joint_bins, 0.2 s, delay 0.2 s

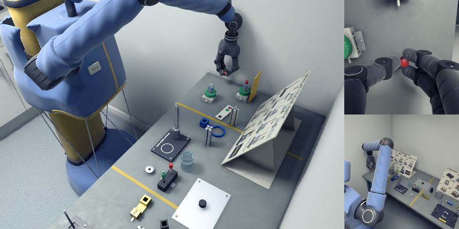R joints 132 -12 -121 87 -49 43 32, 684 294 83, -1 0 -100, -95 33 1, 2, tips 0 -13 177, 15 11 179, -15 11 178. Torso joints 457. Base. Camera 956 -851 899, -32 64 -70, 90 44 -1

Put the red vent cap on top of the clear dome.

136 143 130 143 125 128 125 0 128 128 128 128 128 128 128 128 128 128 128 128 128
